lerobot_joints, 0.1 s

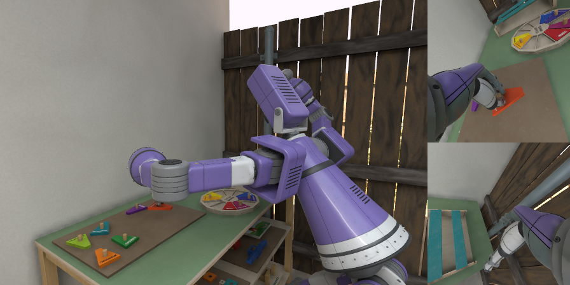R joints 167 62 -80 85 -105 115 -138, 474 -409 436, 0 0 -100, 87 -50 0, 96, tips 15 -12 123, 21 106 124, 4 106 125, -13 107 122. L joints 136 83 -102 102 111 -57 -36, 498 349 97, 1 2 -100, -67 74 0, 8, tips 16 -33 125, 24 -55 125, 7 -57 126, -10 -40 64. Torso joints 302. Base. Camera -342 800 469, 74 -66 -14, -67 -74 -2
{"right_j1.pos": 167.3, "right_j2.pos": 61.8, "right_j3.pos": -80.0, "right_j4.pos": 84.9, "right_j5.pos": -104.6, "right_j6.pos": 115.2, "right_j7.pos": -138.1, "right_grip.pos": 100, "right_thumb_x.pos": 14.9, "right_thumb_y.pos": -12.1, "right_thumb_z.pos": 123.1, "right_index_x.pos": 21.1, "right_index_y.pos": 105.7, "right_index_z.pos": 124.2, "right_middle_x.pos": 4.0, "right_middle_y.pos": 106.4, "right_middle_z.pos": 125.3, "right_ring_x.pos": -12.5, "right_ring_y.pos": 106.7, "right_ring_z.pos": 121.6, "left_j1.pos": 136.2, "left_j2.pos": 82.8, "left_j3.pos": -102.2, "left_j4.pos": 101.6, "left_j5.pos": 110.9, "left_j6.pos": -57.3, "left_j7.pos": -35.8, "left_grip.pos": 8, "left_thumb_x.pos": 15.6, "left_thumb_y.pos": -33.1, "left_thumb_z.pos": 124.5, "left_index_x.pos": 24.2, "left_index_y.pos": -54.8, "left_index_z.pos": 125.0, "left_middle_x.pos": 6.8, "left_middle_y.pos": -56.7, "left_middle_z.pos": 125.6, "left_ring_x.pos": -10.0, "left_ring_y.pos": -40.1, "left_ring_z.pos": 64.0, "t1.pos": 301.7, "forward.pos": 0.0, "left.pos": 0.0, "turn_left.pos": 0.0}

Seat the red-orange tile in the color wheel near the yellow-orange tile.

{"right_j1.pos": 167.4, "right_j2.pos": 61.8, "right_j3.pos": -80.1, "right_j4.pos": 84.9, "right_j5.pos": -104.5, "right_j6.pos": 115.1, "right_j7.pos": -138.2, "right_grip.pos": 100, "right_thumb_x.pos": 14.9, "right_thumb_y.pos": -12.0, "right_thumb_z.pos": 123.1, "right_index_x.pos": 21.1, "right_index_y.pos": 105.6, "right_index_z.pos": 124.3, "right_middle_x.pos": 3.9, "right_middle_y.pos": 106.3, "right_middle_z.pos": 125.3, "right_ring_x.pos": -12.6, "right_ring_y.pos": 106.7, "right_ring_z.pos": 121.6, "left_j1.pos": 136.8, "left_j2.pos": 78.5, "left_j3.pos": -102.7, "left_j4.pos": 111.4, "left_j5.pos": 90.9, "left_j6.pos": -51.2, "left_j7.pos": -1.9, "left_grip.pos": 0, "left_thumb_x.pos": 15.5, "left_thumb_y.pos": -35.9, "left_thumb_z.pos": 123.8, "left_index_x.pos": 24.0, "left_index_y.pos": -54.3, "left_index_z.pos": 124.8, "left_middle_x.pos": 6.6, "left_middle_y.pos": -55.1, "left_middle_z.pos": 124.9, "left_ring_x.pos": -10.0, "left_ring_y.pos": -40.1, "left_ring_z.pos": 63.9, "t1.pos": 301.7, "forward.pos": -0.1, "left.pos": 0.0, "turn_left.pos": 0.0}
